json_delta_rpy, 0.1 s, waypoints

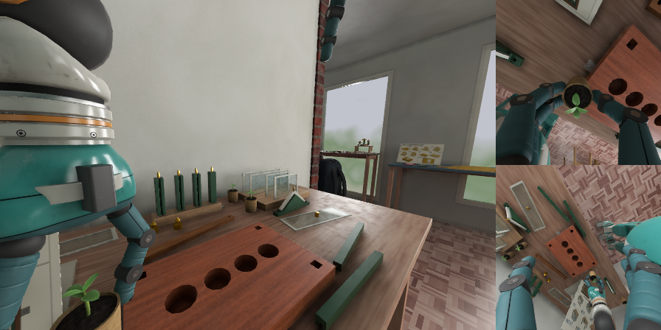R 358 -256 401, 0 -1 -100, -97 25 0, 126, tips 0 -75 146, 12 74 147, -12 74 147. L 360 46 99, 0 0 -100, 74 -67 0, 36, tips 0 27 146, 12 -26 147, -12 -26 147. Base. Head -22 8. Camera 194 -35 247, 92 -37 -14, -37 -93 0

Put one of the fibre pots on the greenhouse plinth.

{"right": {"position": {"x": 0.1, "y": 0.5, "z": 0.1}, "rotation": {"roll": -0.2, "pitch": 0.1, "yaw": -0.5}}, "left": {"position": {"x": 18.4, "y": -38.9, "z": -0.2}, "rotation": {"roll": -0.1, "pitch": -0.1, "yaw": 1.8}, "grip": 0.17, "thumb": {"thumb_x": 0.0, "thumb_y": -7.3, "thumb_z": -1.6}, "index": {"index_x": 0.0, "index_y": 5.5, "index_z": -1.0}, "middle": {"middle_x": 0.0, "middle_y": 6.3, "middle_z": -1.1}}, "head": {"pan": 0.2, "tilt": 0.0}}
